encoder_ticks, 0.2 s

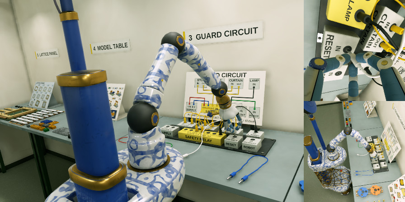R joints -5 40 -20 105 44 16 -37, 615 -106 836, 41 -8 -91, 89 -17 42, 13, tips 0 -17 146, 13 4 146, -12 4 146. Torso joints 499. Base. Camera -563 -576 1322, 74 63 -24, 62 -78 -12
1994,2502,1821,3241,2545,2234,1624,13,0,-17,146,13,4,146,-12,4,146,499,0,0,2048

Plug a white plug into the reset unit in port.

1997,2500,1827,3248,2548,2227,1619,0,0,-17,146,7,4,144,-6,3,144,499,0,0,2048
